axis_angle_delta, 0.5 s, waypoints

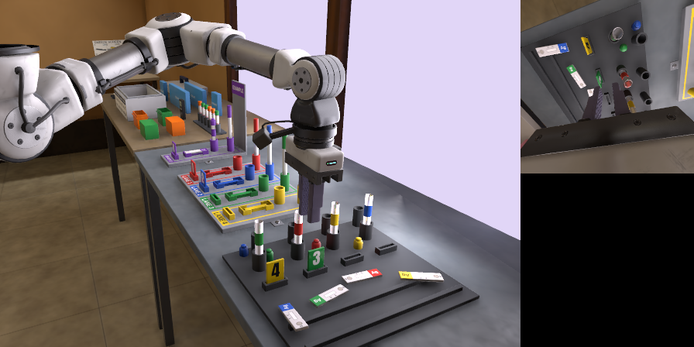R 616 -269 921, -1 1 -100, 30 95 1, 20. Base. Camera 147 -703 1239, 60 72 -36, 77 -64 -1

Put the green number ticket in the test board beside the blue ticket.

position: -0.3 -2.1 -3.8; rotation: 0.00 0.00 1.00 3.5
base: 0.0 0.0 0.0
